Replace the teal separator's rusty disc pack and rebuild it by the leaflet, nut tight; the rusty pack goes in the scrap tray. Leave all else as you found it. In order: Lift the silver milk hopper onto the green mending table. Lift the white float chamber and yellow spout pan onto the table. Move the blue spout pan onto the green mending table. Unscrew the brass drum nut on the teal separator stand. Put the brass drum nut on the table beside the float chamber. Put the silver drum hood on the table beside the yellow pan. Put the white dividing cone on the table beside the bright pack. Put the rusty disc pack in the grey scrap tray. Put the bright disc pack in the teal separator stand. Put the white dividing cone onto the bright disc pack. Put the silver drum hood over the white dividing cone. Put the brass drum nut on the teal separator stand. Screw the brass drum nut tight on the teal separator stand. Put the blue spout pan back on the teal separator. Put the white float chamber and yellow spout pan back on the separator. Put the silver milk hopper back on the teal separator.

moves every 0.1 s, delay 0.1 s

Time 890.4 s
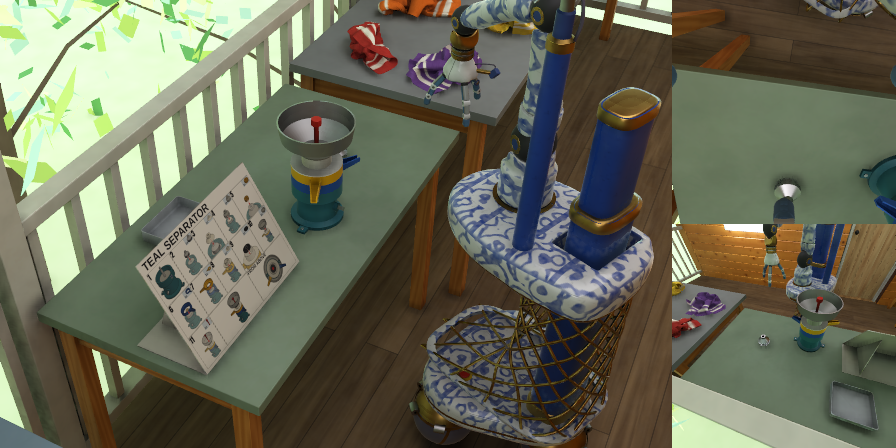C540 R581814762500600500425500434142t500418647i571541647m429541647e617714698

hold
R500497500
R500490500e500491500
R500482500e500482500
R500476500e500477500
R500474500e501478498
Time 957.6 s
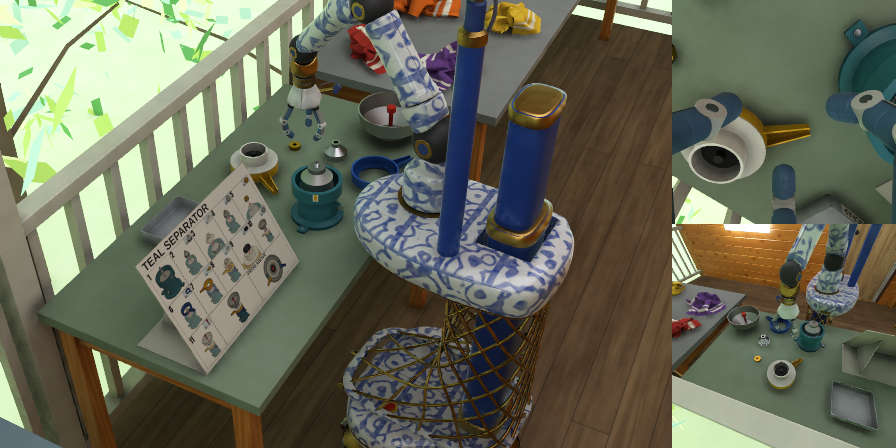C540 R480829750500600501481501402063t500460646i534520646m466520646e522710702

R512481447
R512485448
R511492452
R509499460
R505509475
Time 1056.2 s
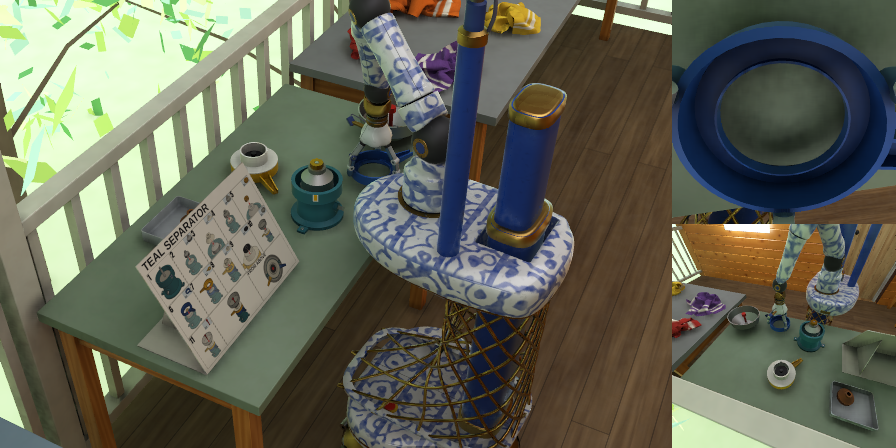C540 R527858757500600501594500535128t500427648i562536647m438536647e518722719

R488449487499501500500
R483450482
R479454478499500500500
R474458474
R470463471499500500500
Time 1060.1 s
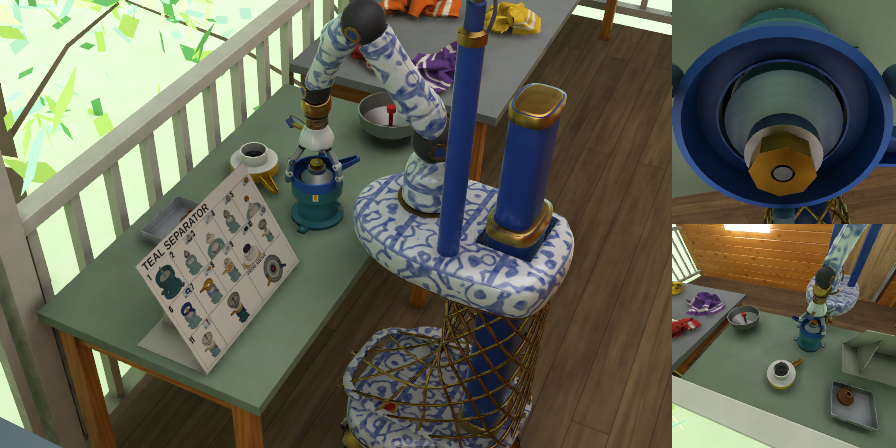C540 R487837719500600500594500535142t500419647i569540647m431540647e516708676

R499463500499499500500
R494467506499495500500
R488475514500491500500
R478487524500487499500
R470496532500484499500
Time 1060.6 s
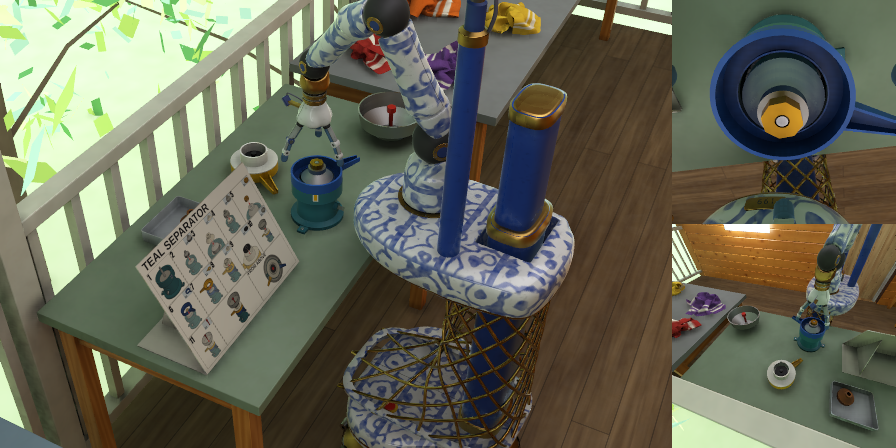C540 R483821723500600500590500543142t500418647i571541647m429541647e522705676

R465505537501483500500
R465510538501482501500
R465514538501482501500e463528523
R465517537501482501500
R466520536501482501500
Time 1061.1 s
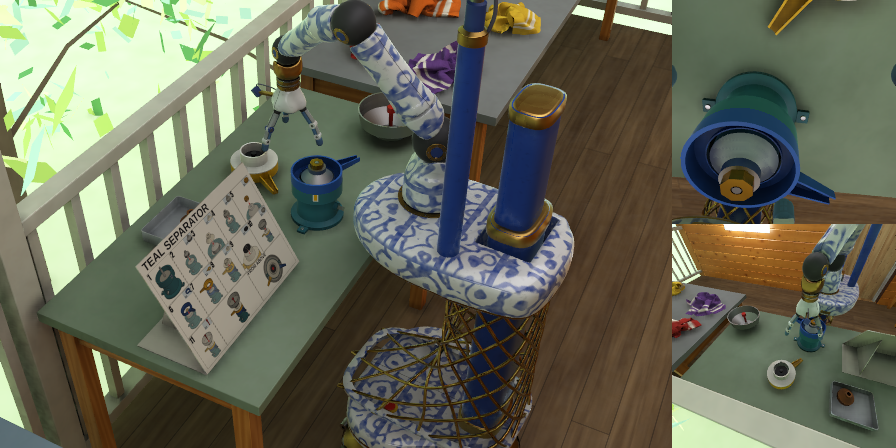C540 R465826743501600500572499570142t500418647i571541647m429541647e502719687

R467521536501482501500
R467523536501482501500
R468524534501483501500
R470525531500483501500
R473525528500484501500
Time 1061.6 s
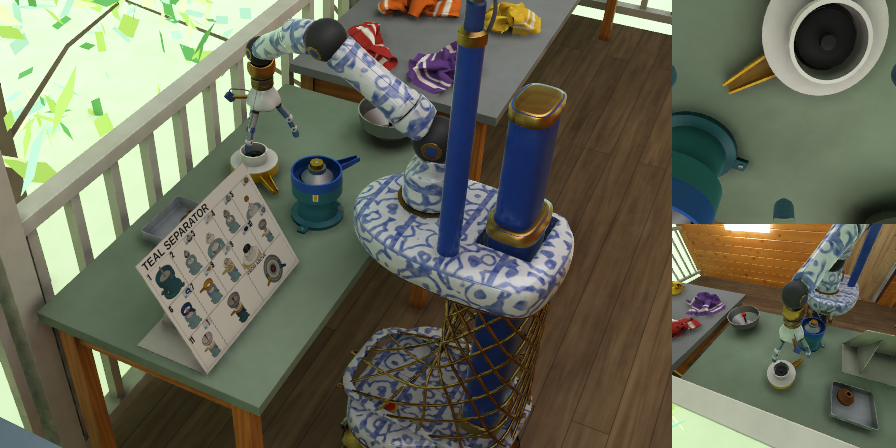C540 R448838761501600500546500589142t500418647i571541647m429541647e490739704

R481522520501488501500
R489517512501492501500
R495509505501496501500
hold
hold
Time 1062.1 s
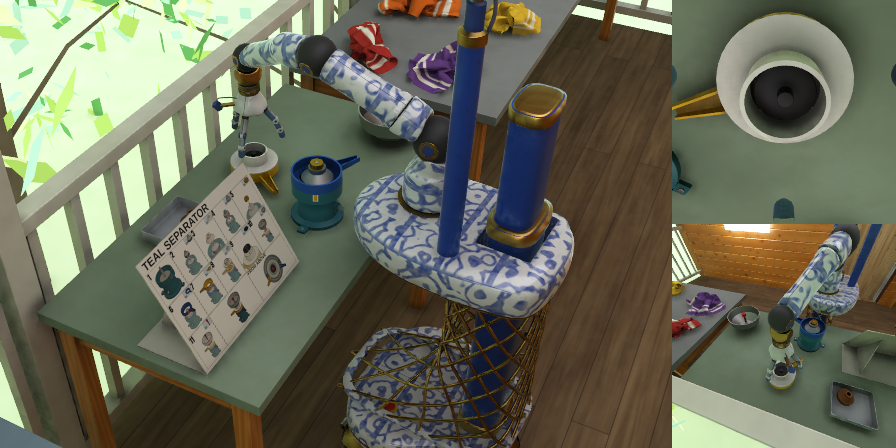C540 R441846769501600500531500595142t500418647i571541647m429541647e488749711

R500500499
R500502500
R500511501
R500521501
R500530501
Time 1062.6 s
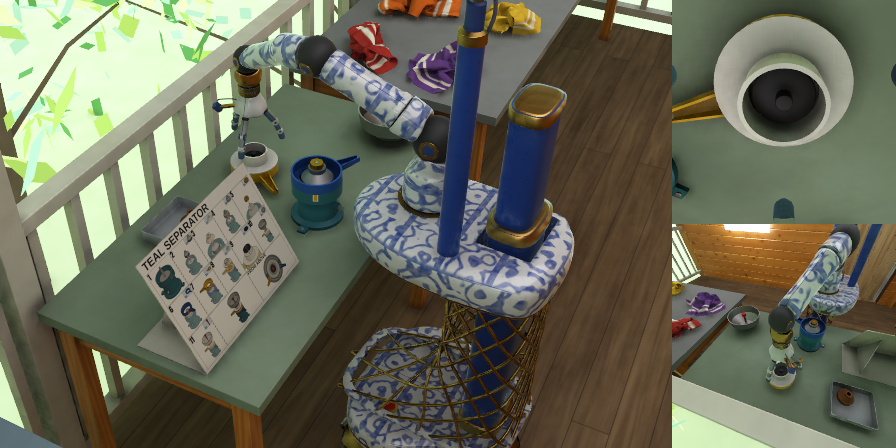C540 R441850769500600500531500595142t500418647i571541647m429541647e487751711

R501534500
R501532500
R500527501
R500520501
R500514500
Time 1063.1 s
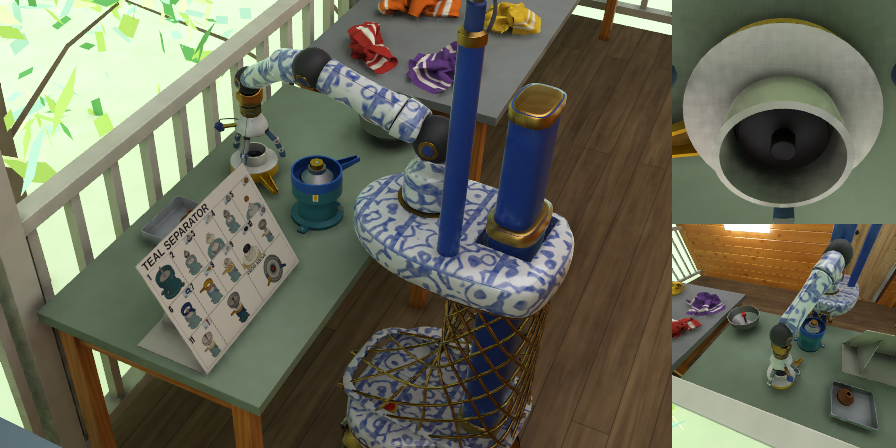C540 R442866769500600500531500595142t500418647i571541647m429541647e485760714

R500507499
hold
hold
hold
Rt500505500i495498500m505497500
Rt500511500i490495500m510494500
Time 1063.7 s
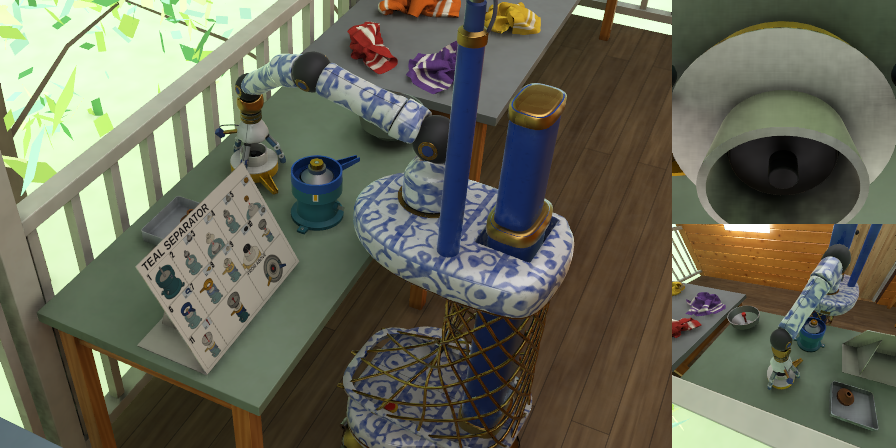C540 R442868769500600500531500595142t500419647i570540647m430540647e485761714

Rt500511500i490495500m510495500
Rt500509499i491495499m509495499
Rt500501501i496497502m505497502
Rt500510503i483490504m517489504
Rt500520504i471483504m529482504
Rt500524504i468482503m532481503
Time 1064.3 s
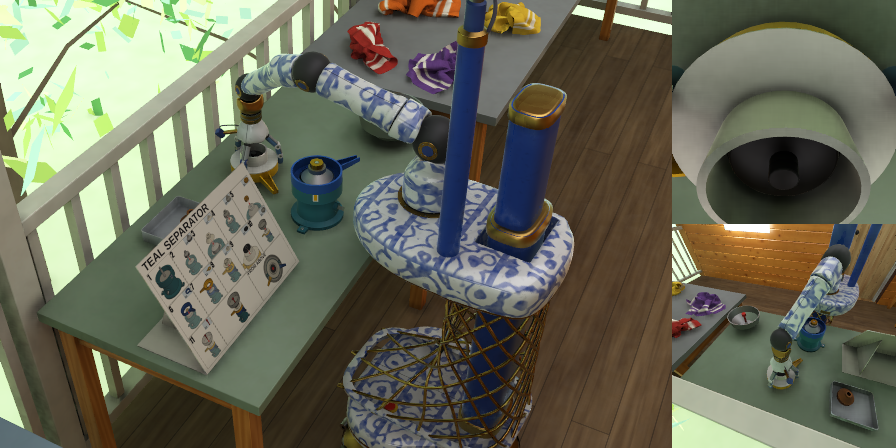C540 R442868769500600500531500595130t500426647i562536647m437536647e485761714

R500494500
R500483500i470483502m531482502
R502469498500503500500
R505455494500506500500m531481502
R510449490500508500500
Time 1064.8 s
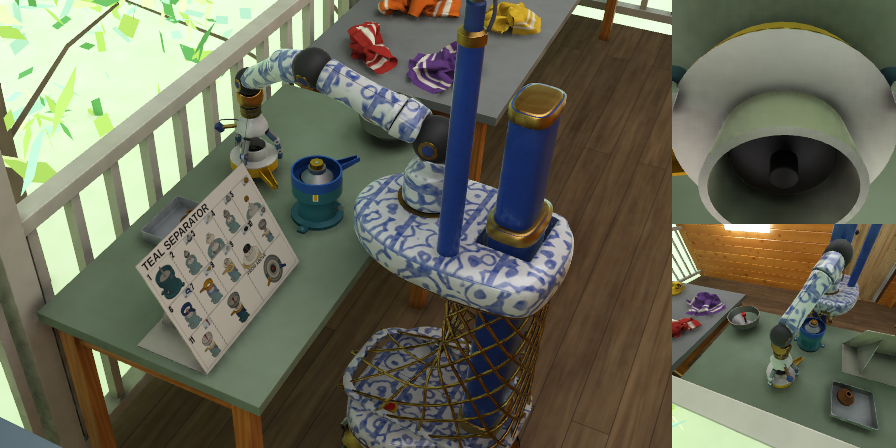C540 R442859768500600500534500594128t500427648i562536648m438536648e487752711

R516449484500510500500
R521452478499510500500e514456473
R525455473499509500500
R529461469499509499500
R532467467499510499500
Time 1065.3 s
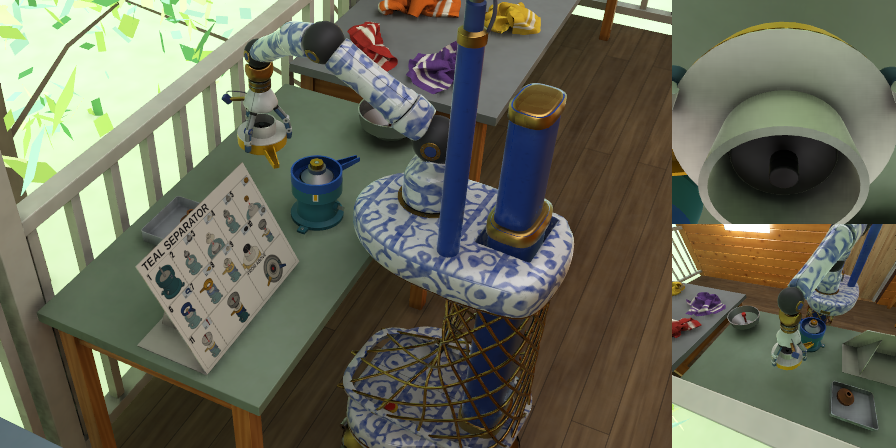C540 R452834758499600501549500587128t500427648i562536648m438536648e496728697

R533471465499510499500
R535475462499509499500m531480502
R537480460499509499500
R538485460499509499500
R538490459499510499500
